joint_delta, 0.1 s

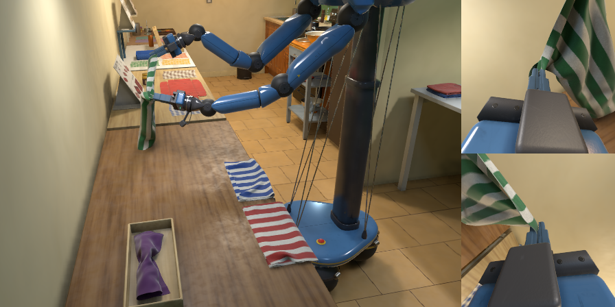R joints -7 45 81 -7 -60 -84, 841 -149 1218, 92 0 -40, 40 0 92, 5. L joints -10 39 42 156 -22 166, 843 41 1079, 93 -32 19, -15 -79 -60, 2. Torso joints 720. Base. Camera 847 1639 1540, -18 -89 -42, -98 20 -2

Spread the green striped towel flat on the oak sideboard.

R497448551497493502495 L500446561501501501498 B500500500
